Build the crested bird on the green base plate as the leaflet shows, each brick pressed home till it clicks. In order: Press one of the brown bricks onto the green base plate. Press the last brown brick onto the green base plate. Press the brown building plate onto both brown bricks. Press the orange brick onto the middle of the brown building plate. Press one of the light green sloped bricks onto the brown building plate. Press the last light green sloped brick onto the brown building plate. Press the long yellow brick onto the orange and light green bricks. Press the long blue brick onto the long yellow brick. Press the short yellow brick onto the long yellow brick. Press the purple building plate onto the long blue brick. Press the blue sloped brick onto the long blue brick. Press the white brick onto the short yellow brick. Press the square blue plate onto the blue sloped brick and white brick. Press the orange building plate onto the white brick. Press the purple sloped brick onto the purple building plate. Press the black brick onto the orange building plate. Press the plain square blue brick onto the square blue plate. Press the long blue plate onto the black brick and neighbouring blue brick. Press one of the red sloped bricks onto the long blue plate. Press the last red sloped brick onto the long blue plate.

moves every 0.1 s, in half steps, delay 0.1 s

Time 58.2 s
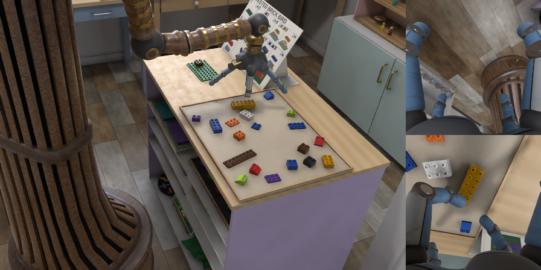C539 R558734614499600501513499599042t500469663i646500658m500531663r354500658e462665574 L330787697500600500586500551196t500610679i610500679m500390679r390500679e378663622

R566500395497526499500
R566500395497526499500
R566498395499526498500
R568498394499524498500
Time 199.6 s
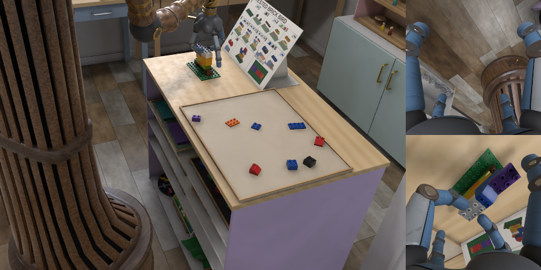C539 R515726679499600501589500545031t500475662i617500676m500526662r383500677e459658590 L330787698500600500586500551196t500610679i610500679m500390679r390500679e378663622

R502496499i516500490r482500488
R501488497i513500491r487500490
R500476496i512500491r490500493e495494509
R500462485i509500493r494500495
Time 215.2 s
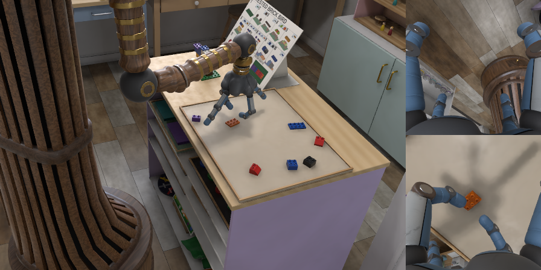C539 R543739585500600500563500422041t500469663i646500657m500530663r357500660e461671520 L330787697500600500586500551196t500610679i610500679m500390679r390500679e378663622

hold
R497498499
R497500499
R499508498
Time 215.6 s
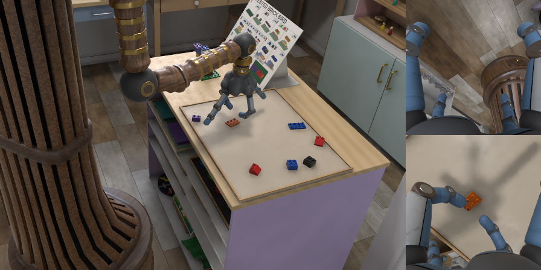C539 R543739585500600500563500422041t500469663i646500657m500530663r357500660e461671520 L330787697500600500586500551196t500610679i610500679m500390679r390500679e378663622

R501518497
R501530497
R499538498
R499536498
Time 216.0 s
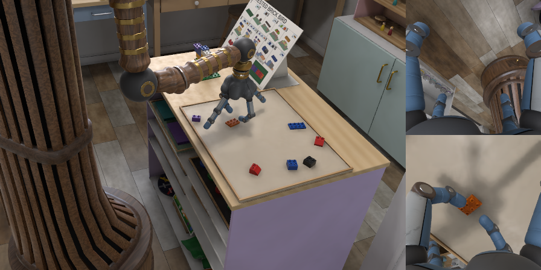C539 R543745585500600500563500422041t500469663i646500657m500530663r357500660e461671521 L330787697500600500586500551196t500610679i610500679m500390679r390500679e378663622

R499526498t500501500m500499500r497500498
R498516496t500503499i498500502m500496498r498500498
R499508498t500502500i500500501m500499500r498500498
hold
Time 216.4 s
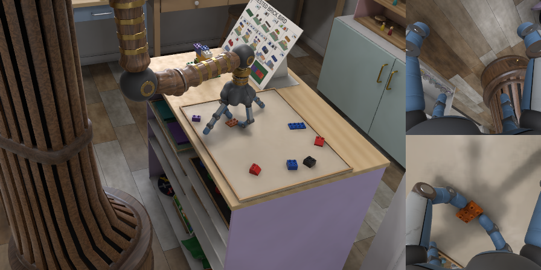C539 R543750585500600500563500422038t500471662i646500658m500528662r355500659e461671521 L330787697500600500586500551196t500610679i610500679m500390679r390500679e378663622

hold
hold
Rt500505500m500495500
Rt500507500m500493500
Rt500504497i500500499m500493496r502500502
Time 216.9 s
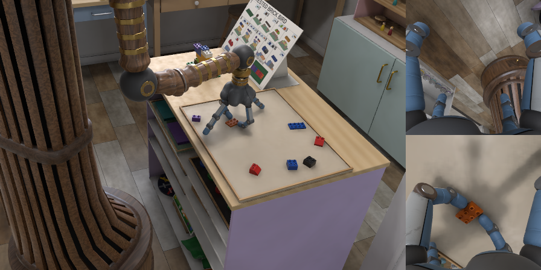C539 R543750585500600500563500422036t500472663i645500659m500528663r354500658e461671521 L330787697500600500586500551196t500610679i610500679m500390679r390500679e378663622

Rt500501500i501500499m500498500r499500500
Rt500502499m500497498
Rt500503499i502500498m500496498r502500501
Rt500503499i500500499m500496498r503500502
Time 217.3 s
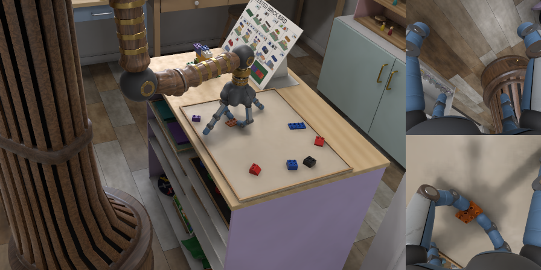C539 R543750585500600500563500422026t500477662i643500661m500523662r354500658e461671521 L330787697500600500586500551196t500610679i610500679m500390679r390500679e378663622

Ri499500500r502500502
Rr499500499
Ri503500498
R498498496
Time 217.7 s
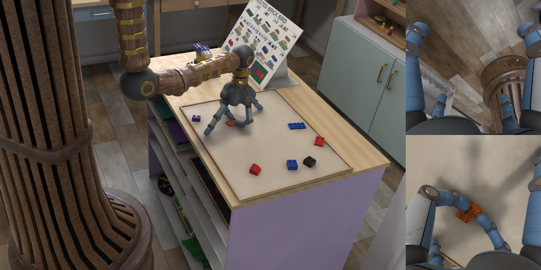C539 R543750585500600500563500422025t500478662i637500665m500523662r360500663e461671521 L330787697500600500586500551196t500610679i610500679m500390679r390500679e378663622

R498492496
R499484498
R499474503t500503498i501500499m500494497r497500498
R496462511500498500500t500504498r498500498e506500504
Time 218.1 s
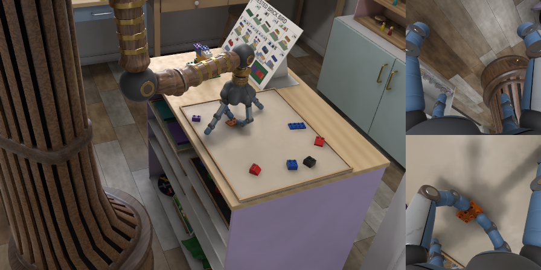C539 R543747584500600500563500422025t500478662i639500663m500522662r362500665e461671521 L330787697500600500586500551196t500610679i610500679m500390679r390500679e378663622

R491452519500494500500t500505497m500493496r499500499
R488444536500486500500i501500499m500492495
R481440559500478500500t500506496m500491495r504500503
R474440582500470500500i501500499m500490494
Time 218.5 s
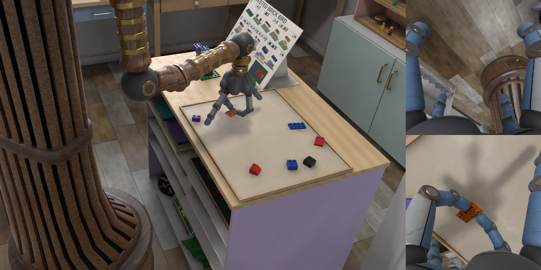C539 R542738589500600500567500426025t500478662i637500665m500522662r361500663e461671522 L330787697500600500586500551196t500610679i610500679m500390679r390500679e378663622

R469446600500460500500
R467452610500452500500t500508495m500488493r504500502
R467458614498448501500
R465462615498446501500t500509494i502500498m500487491r505500503
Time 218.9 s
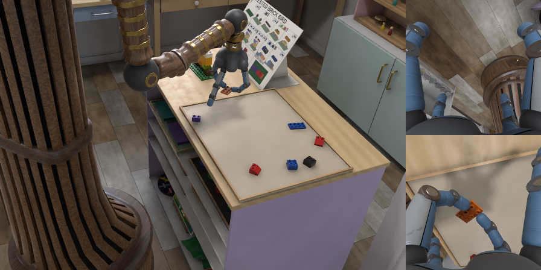C539 R534725614500600500588500453025t500478663i634500667m500522663r366500667e460672545 L330787697500600500586500551196t500610679i610500679m500390679r390500679e378663622

R465464615500444500500t500510493m500485490r504500503
R467464614502444499500
R466464612500444500500t500511493i503500498m500484489r504500502
R464466613500446500500
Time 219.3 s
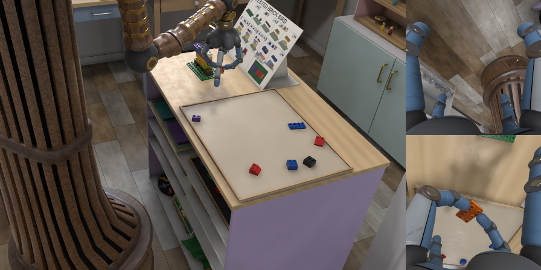C539 R528718637500600500599500490025t500478663i631500670m500522663r370500670e458669562 L330787698500600500586500551196t500610679i610500679m500390679r390500679e378663622

R466468617502448499500t500512492m500482488r503500502
R469478609502456499500e494464588
R470488597502464499500t500512490i499500500m500481486r503500502
R473504581502472499500
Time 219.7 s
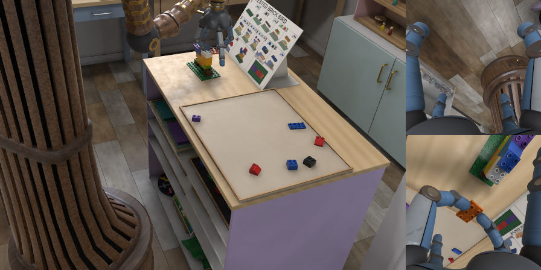C539 R520712662500600499596501529024t500478663i635500667m500522663r374500672e457662582 L330787698500600500586500551196t500610679i610500679m500390679r390500679e378663622

R483520558502482499500t500513490i499500501m500479485r504500502
R489530534502490499500t500514490i494500504m500478484r504500502
R495530513502494499500
R499524503t500515489i496500503m500477482r503500502
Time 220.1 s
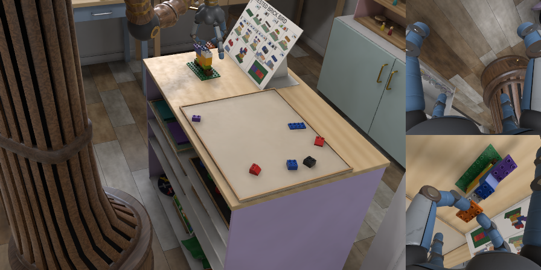C539 R516716677500600499590501544024t500478663i632500669m500522663r378500674e457657592 L330787698500600500586500551196t500610679i610500679m500390679r390500679e378663621

R501516497t500515488i496500502r503500502
Ri498500501r504500502
R500502496i499500500
Ri497500501
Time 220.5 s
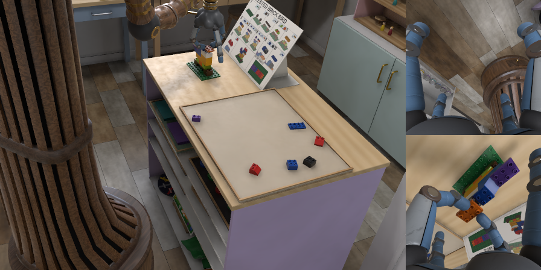C539 R516720677500600499589500545024t500478663i625500673m500522663r381500676e458658591 L330787697500600500586500551196t500610679i610500679m500390679r390500679e378663621

Ri496500502r502500500
Ri494500503
Ri494500503m500478483r501500500
hold
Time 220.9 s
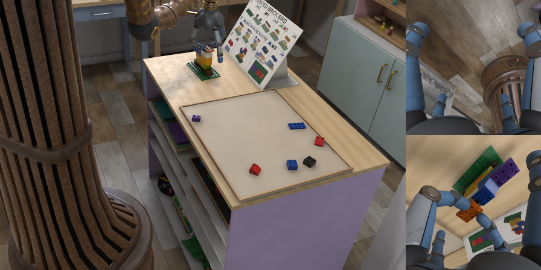C539 R516720677500600500589500545024t500478663i621500675m500522663r385500677e457658591 L330787698500600500586500551196t500610679i610500679m500390679r390500679e378663622

hold
R503498497i497500501
hold
hold
hold
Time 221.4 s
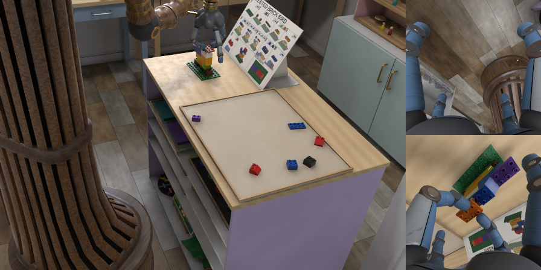C539 R516720677500600500589500545024t500478663i615500677m500522663r385500677e458658591 L330787698500600500586500551196t500610679i610500679m500390679r390500679e378663622

R497506497
R497514497
R497512499
R500506500
R500504500
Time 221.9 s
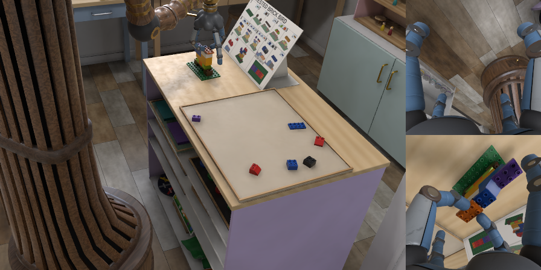C539 R515722677500600499589500545024t500478663i615500677m500522663r385500677e458658591 L330787698500600500586500551196t500610679i610500679m500390679r390500679e378663622

R499506498
R501510497
R501514497503500501500
R501520497m500476482
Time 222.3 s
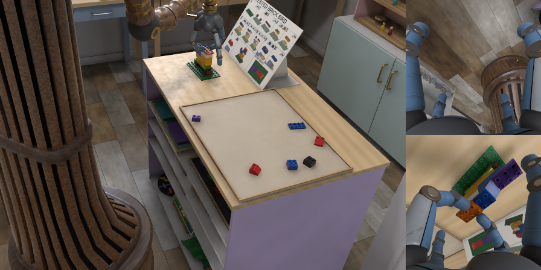C539 R515723678500600500589500545024t500478663i615500677m500522663r385500677e458658591 L330787697500600500586500551196t500610679i610500679m500390679r390500679e378663622

R501522497501500502500t500516488m500475481
R501524497501500502500
R500524496501500502500
R500522496
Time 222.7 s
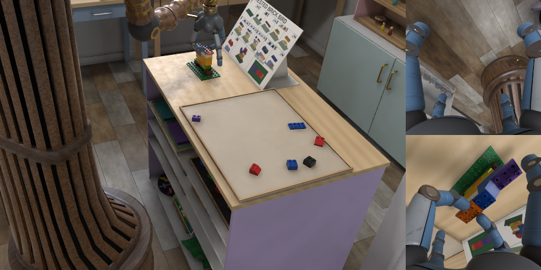C539 R515724678500600502589500545025t500477662i615500677m499522662r385500677e458658590 L330787697500600500586500551196t500610679i610500679m500390679r390500679e378663622

hold
hold
R500510496
R500500496
R500494496
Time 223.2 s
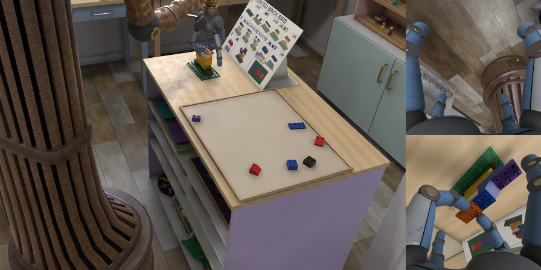C539 R515724678499600502589500545025t500477662i615500677m499522662r385500677e458658590 L330787697500600500586500551196t500610679i610500679m500390679r390500679e378663622

R500490496
R498490496
hold
hold
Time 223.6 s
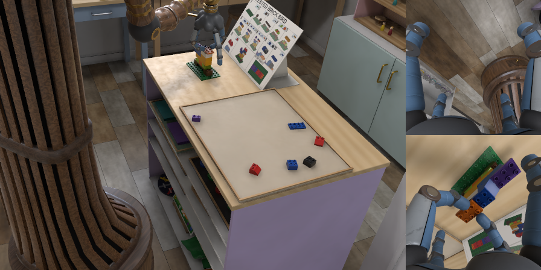C539 R515722678499600501589500545024t500477663i615500677m499522662r385500677e458658590 L330787698500600500586500551196t500610679i610500679m500390679r390500679e378663622

hold
hold
R503502497
R503504497t500517487
R504506498
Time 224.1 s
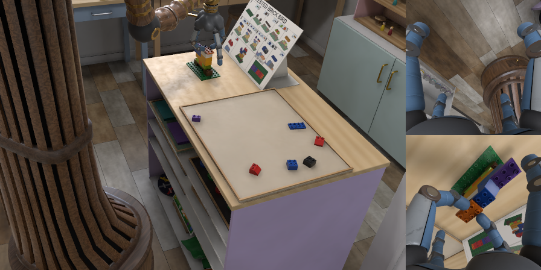C539 R516723677499600501589500545024t500478663i615500677m499522663r385500677e458658590 L330787698500600500586500551196t500610679i610500679m500390679r390500679e378663622

R503504501500498500500
R501502502
hold
R497502497
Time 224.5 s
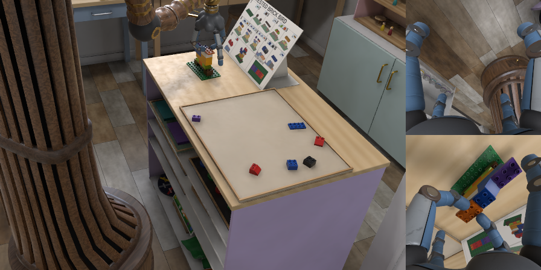C539 R516723678499600501589500546024t500478663i615500677m499522663r385500677e458658591 L330787697500600500586500551196t500610679i610500679m500390679r390500679e378663622

R493502494
hold
hold
R501502497
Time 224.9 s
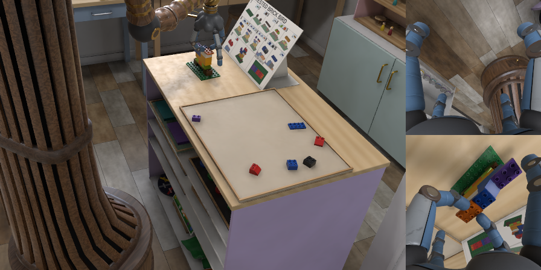C539 R515723678499600501589500546024t500478663i615500677m499522663r385500677e458658590 L330787697500600500586500551196t500610679i610500679m500390679r390500679e378663622

R503504497
R503510497
R503516497503500501500
R503518497
R503518497503500501500
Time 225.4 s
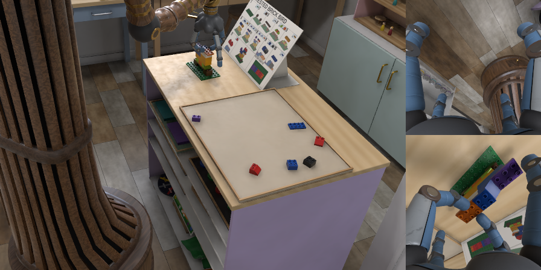C539 R515724678499600502589500546025t500478663i615500677m499522663r385500677e458658590 L330787697500600500586500551196t500610679i610500679m500390679r390500679e378663622

R503520497
R503520497
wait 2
R503512497t500509495m500487492
R503506497t500501500m500499500
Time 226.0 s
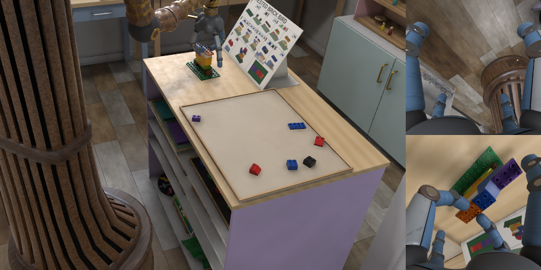C539 R515725678498600503589500546025t500477662i615500677m499522662r385500677e458658590 L330787697500600500586500551196t500610679i610500679m500390679r390500679e378663622

R503502497t500499500m500501500
R503498497t500498500m500502500
Rt500497500m500503500
Rt500497500i502500499m500504500r498500499
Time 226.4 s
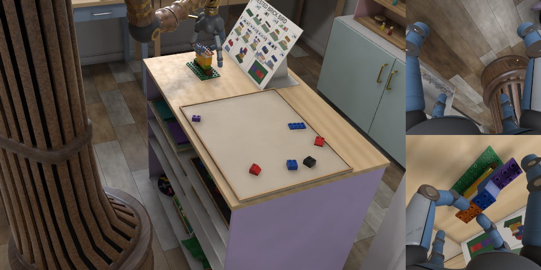C539 R516725678498600503589500546026t500476662i615500677m499522662r385500677e458659590 L330787698500600500586500551196t500610679i610500679m500390679r390500679e378663622

R498496496t500494500i514500493m500507500r487500493
Ri520500489m500506501r483500491
Rt500497501i520500488r479500487
R500494500i515500489r483500489
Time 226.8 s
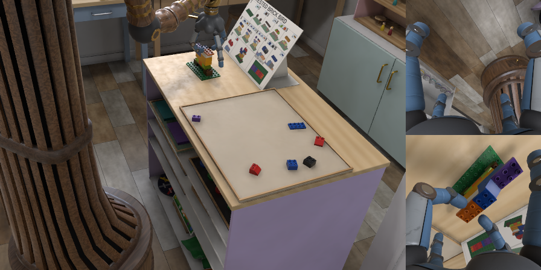C539 R516724678498600503589500546038t500470662i627500671m500529662r374500672e458659589 L330787698500600500586500551196t500610679i610500679m500390679r390500679e378663622

R500484500i511500491r487500491
R501470497i508500494r492500494
R500458496
R498450496i502500498
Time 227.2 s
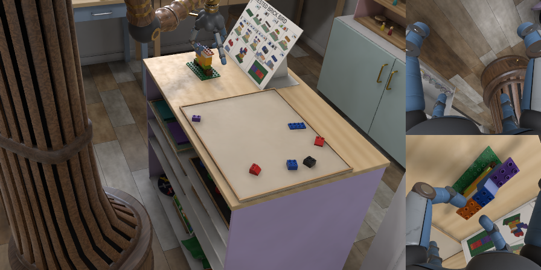C539 R516720678498600503589500546041t500469663i645500658m499530663r355500659e458658590 L330787698500600500586500551196t500610679i610500679m500390679r390500679e378663622

R499446498r499500499
R501454497i502500498
R501470497i504500496
R501484497
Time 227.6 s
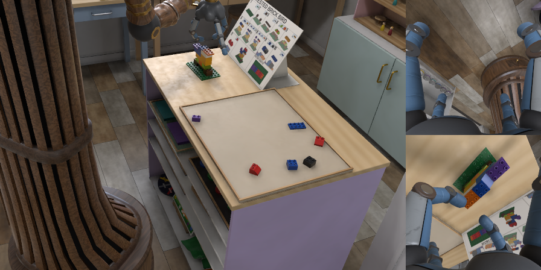C539 R516710678498600504589500546041t500470663i643500661m500530663r355500659e458658591 L330787697500600500586500551196t500610679i610500679m500390679r390500679e378663622

hold
Ri503500497r498500498
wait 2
Rt500497503i503500497m500504503
Rt500480512m500520512
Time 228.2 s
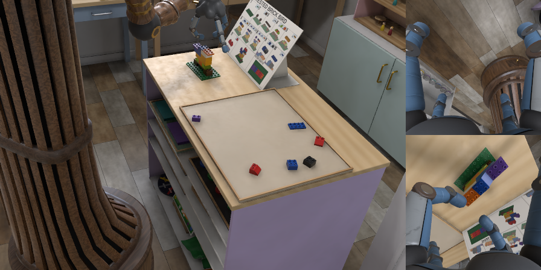C539 R516708678498600503589500546041t500470663i642500661m500530663r356500659e458657591 L330787698500600500586500551196t500610679i610500679m500390679r390500679e378663622

Rt500455518m501549519
Rt500439513i503500497m501567513
Rt500445503m500553504
Rt500465497i503500497m500535496
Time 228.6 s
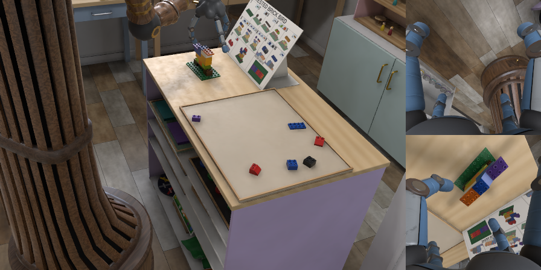C539 R516708678498600503589500546151t500415682i641500662m500586683r356500659e458657592 L330787698500600500586500551196t500610679i610500679m500390679r390500679e378663622

Rt500484497i503500497
Rt500494499i503500497
Ri507500494
Rm500501500
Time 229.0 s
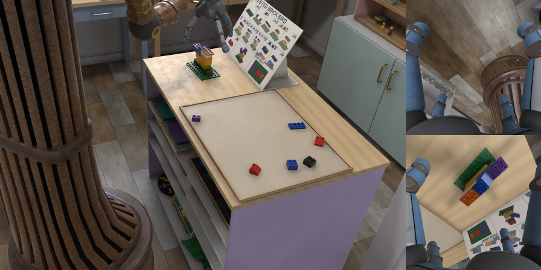C539 R516708678498600503589500546195t500391679i639500664m500609679r356500659e458657592 L330787698500600500586500551196t500610679i610500679m500390679r390500679e378663622

Ri508500493
R500494496t500510500i503500497m500493500r498500498
R498486492t500513500m500487500
R497484479m500488500
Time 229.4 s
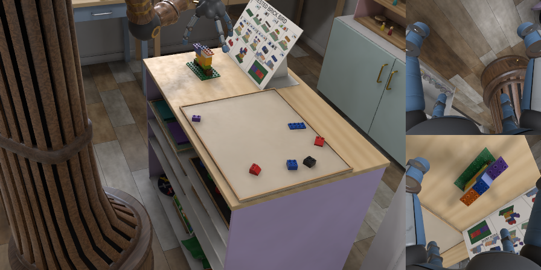C539 R516708678498600503589500546195t500393679i646500657m500608679r356500659e458657591 L330787698500600500586500551196t500610679i610500679m500390679r390500679e378663622

R497488460500496500500t500507500m500489500
R494498439498484501500t500505500m500488500e493520461
R491506423497466499500t500505500m500488500
R490512412497448497500t500506500m500488500
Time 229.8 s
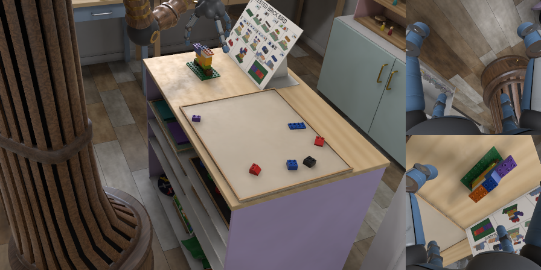C539 R515706670498600503586500551166t500406679i646500657m500592679r357500660e457661585 L330787698500600500586500551196t500610679i610500679m500390679r390500679e378663622

R491518409497434497500t500507500m500488500
R490522412495428498500t500508500m500488500
R490522416496426495500t500508500m500488500
R491520423498426495500t500508500m500488500
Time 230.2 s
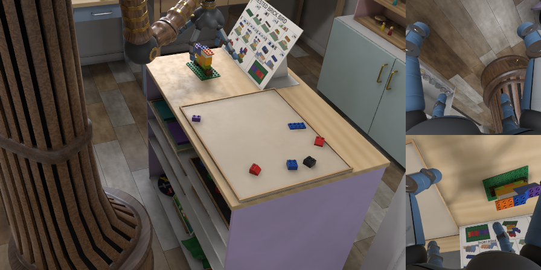C539 R513709650501600500553500585143t500414679i646500657m500577679r357500660e458668566 L330787697500600500586500551196t500610679i610500679m500390679r390500679e378663622

R491520427498428495500t500508500m500488500
R491520427498428495500t500509500m500488500
R491518427498428495500t500509500m500488500
R492518429500428496500t500509500m500488500
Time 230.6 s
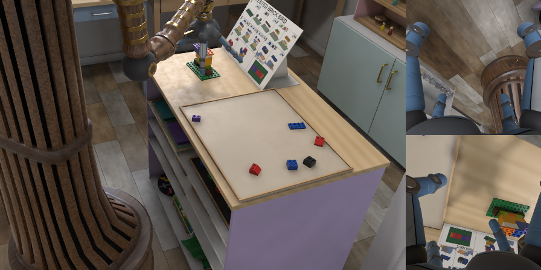C539 R511714634506600500499500600118t500424679i646500657m500563679r357500660e458672546 L330787697500600500586500551196t500610679i610500679m500390679r390500679e378663622

R492518429502428495500t500511500m500488500
R493520426502426495500t500512500m500488500e510494397
R492520425503426497500t500512500m500488500e516486391
R491520423505428498500t500513500m500488500
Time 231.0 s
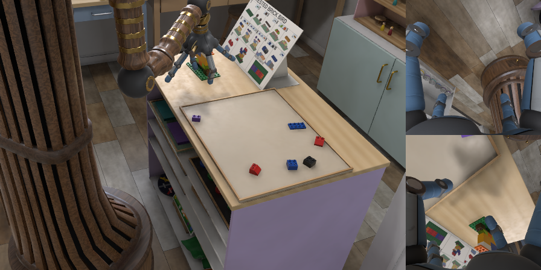C539 R509718618508600505444500583091t500438679i646500657m500548679r357500660e459671523 L330787697500600500586500551196t500610679i610500679m500390679r390500679e378663622

R491524418505428498500t500513500m500487500
R491526418505432498500t500513500m500493500
R492524420505440498500t500513500m500494500
R494524428504450498500t500513500m500496500
